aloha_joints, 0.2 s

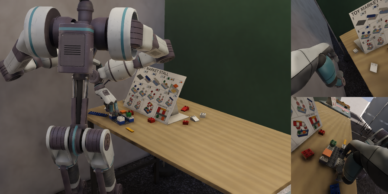R joints 88 16 -111 103 90 -98 -128, 422 -21 28, 8 -10 -99, -74 -67 1, 14, tips 25 34 132, 26 81 134, 9 56 78. L joints 58 44 -45 101 64 -66 3, 702 163 171, -10 -7 -99, -77 63 3, 24, tips 24 -27 133, 25 -89 135, 9 -55 92. Torso joints 524. Base. Camera -1552 -538 826, 94 15 -32, 16 -99 0
[1.011, 0.773, -0.784, 1.766, 1.124, -1.158, 0.046, 0.20, 0.024, -0.027, 0.133, 0.025, -0.089, 0.135, 0.009, -0.055, 0.092, 1.534, 0.288, -1.945, 1.802, 1.576, -1.717, -2.234, 0.12, 0.025, 0.034, 0.132, 0.026, 0.081, 0.134, 0.009, 0.056, 0.078, 0.524, 0.000, 0.000, 0.000]

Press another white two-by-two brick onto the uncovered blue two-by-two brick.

[1.013, 0.773, -0.783, 1.768, 1.124, -1.159, 0.047, 0.20, 0.024, -0.028, 0.134, 0.025, -0.089, 0.135, 0.009, -0.055, 0.092, 1.537, 0.289, -1.942, 1.808, 1.578, -1.720, -2.229, 0.00, 0.025, 0.037, 0.131, 0.026, 0.077, 0.133, 0.009, 0.056, 0.078, 0.523, 0.000, 0.000, 0.000]
